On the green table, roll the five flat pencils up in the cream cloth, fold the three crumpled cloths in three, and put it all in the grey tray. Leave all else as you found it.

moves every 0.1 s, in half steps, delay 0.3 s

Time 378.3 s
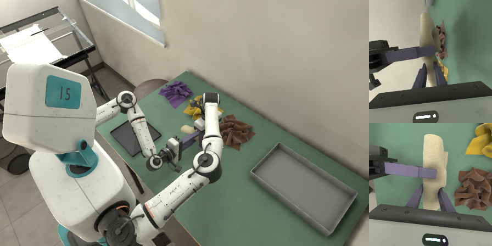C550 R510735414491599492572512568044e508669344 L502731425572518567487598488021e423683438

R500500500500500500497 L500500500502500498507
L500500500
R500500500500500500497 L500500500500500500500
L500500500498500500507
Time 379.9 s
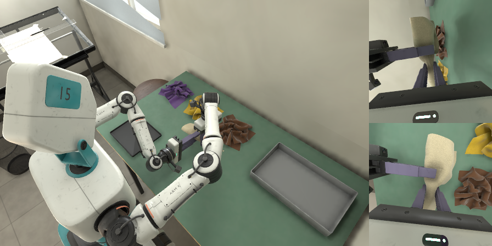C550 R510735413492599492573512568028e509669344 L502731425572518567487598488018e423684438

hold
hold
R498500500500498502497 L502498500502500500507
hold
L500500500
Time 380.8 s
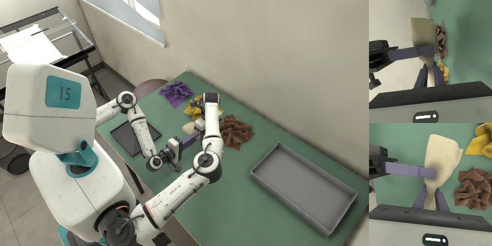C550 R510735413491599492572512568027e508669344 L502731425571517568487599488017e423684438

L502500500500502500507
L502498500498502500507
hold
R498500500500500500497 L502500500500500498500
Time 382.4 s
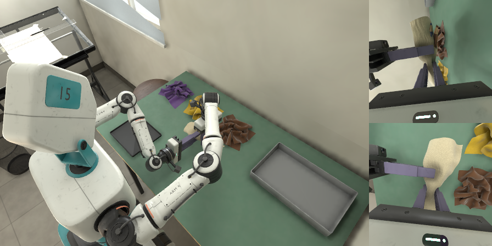C550 R510735414492599492573511567025e509669344 L502731424572518567487598488017e423684438

hold
hold
hold
hold
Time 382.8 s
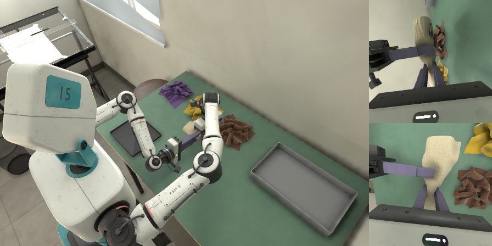C550 R510735414492599492573511567025e509669344 L502731424572518567487598488016e423684438

hold
hold
hold
hold
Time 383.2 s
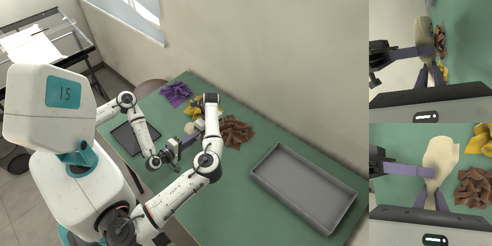C550 R510735414492599492573511567025e509669344 L502731424572518567487598488016e423684438

hold
hold
hold
hold
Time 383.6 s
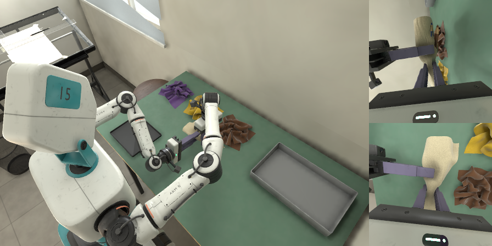C550 R510735414492599492573511567025e509669344 L502731424572518567487598488016e423684438

R494500499
hold
hold
hold
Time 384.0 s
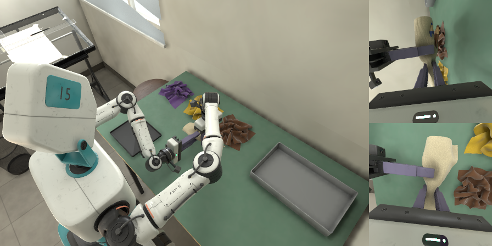C550 R510735414492599492573511567025e509669344 L502731424572518567487598488016e423684438

hold
L504500503500500500510
L504500503500500500509
hold
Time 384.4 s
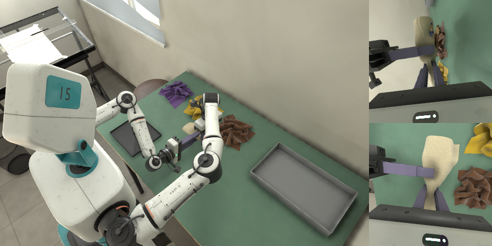C550 R510735414492599492573511567025e509669344 L502731424572518567487598488016e423684438

hold
hold
hold
hold
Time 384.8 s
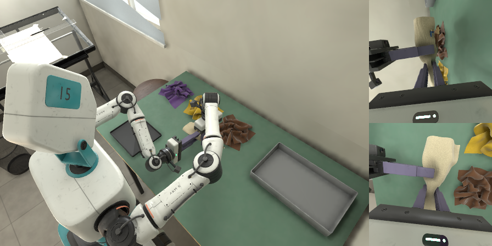C550 R510735414492599492573511567024e509669344 L502731424572518567487598488020e423684438

hold
hold
L502500504500498500497
L502500504500498500523
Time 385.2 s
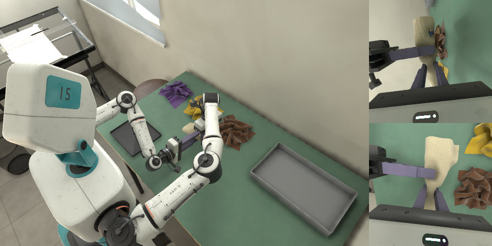C550 R510735414492599492573511567024e509669344 L502731424572518567487598488026e423684438

hold
hold
hold
R496500498498498502497
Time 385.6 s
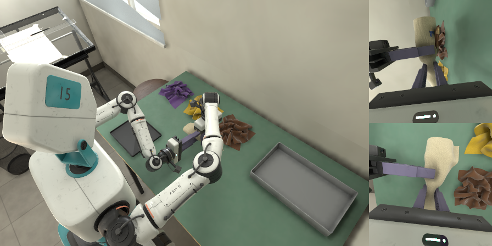C550 R510735414492599492573511567024e509669344 L502731424572518567487598488023e423684438

R502500500500498500497
hold
R502498500500500500497
hold
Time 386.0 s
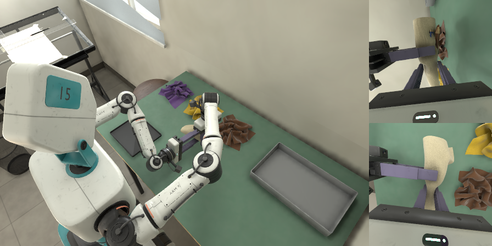C550 R510735414491599492573512568022e508669344 L502731425572517568488598488048e423684438

L498502498
L493500495
L489498489
L484498486
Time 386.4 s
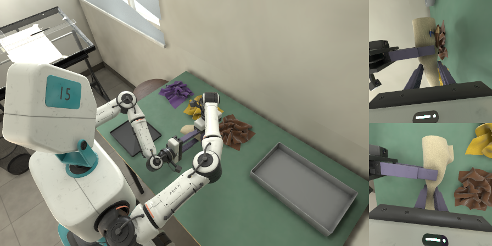C550 R510735414491599492572512568020e508669344 L502731425572517568488598488048e423684438

L478496483500500502500e504492498
L475496479
L473494479498500500500
L473496479498500502500
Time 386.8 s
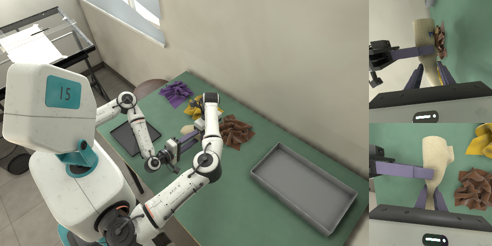C550 R510735414491599492572512568020e508669344 L500731423572518568487598488048e423684437

L474496481498500502500
L476496481498500502500
L476492487497500504500
L473490493495500505500
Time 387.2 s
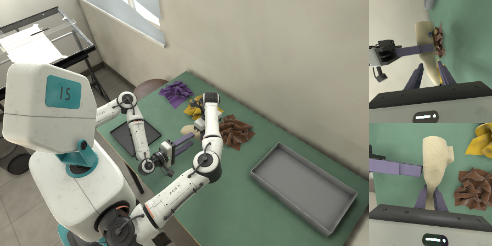C550 R510735414491599492572512568020e508669344 L494730418572519567486598487048e424684437

L468490502491498509500
L463488506490498513500
L459486511488500514500e468476534
L457488515484500516500e460476537
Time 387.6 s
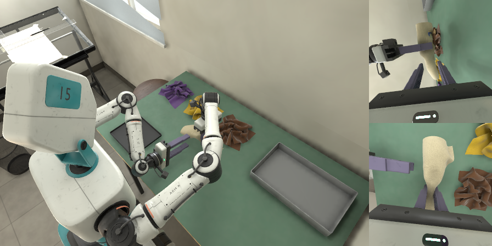C550 R510735414491599492572512568020e508669344 L489728415571523566483597485048e423683438

Re500500500 L460488517484500516500e456478535
L462488517488500514500e458472533
L469490512489500511500e470466518
L479494509493498509500e480468515
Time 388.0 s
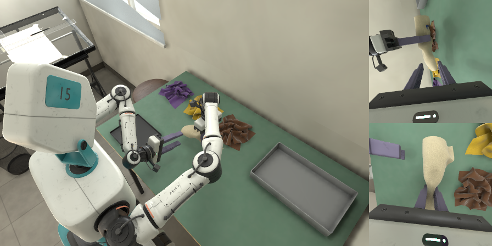C550 R510735414491599492572512568020e508669344 L479725417568538563472593474048e416679445

L491496505497498504500e491484505
L496498502498500502500e494492503
hold
hold
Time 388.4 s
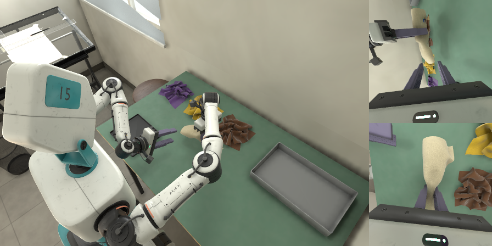C550 R510735414491599492572512568020e508669344 L472723420564549559464587466048e408673450

hold
hold
hold
hold
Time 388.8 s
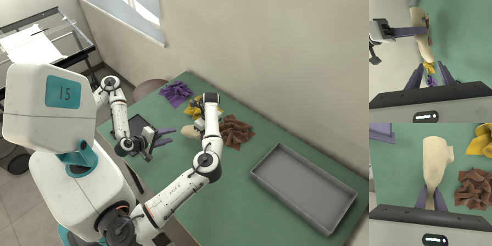C550 R510735414491599492572512568020e508669344 L472723420563550559463587466048e408672450

hold
hold
hold
hold
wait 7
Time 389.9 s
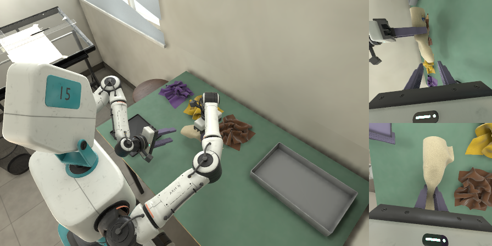C550 R510735414491599492572512568020e508669344 L472723420563550559463587466048e408672450

hold
hold
hold
hold
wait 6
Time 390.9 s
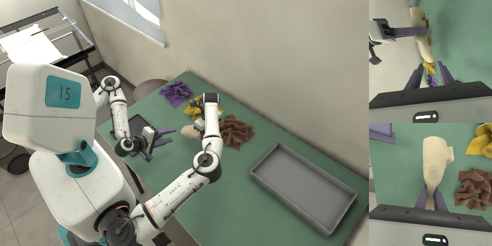C550 R510735414491599492572512568020e508669344 L472723420563550559463587466048e408672450

hold
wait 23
L504502498e505494495
L509504493e514488486
L514508486502500498500e527482477
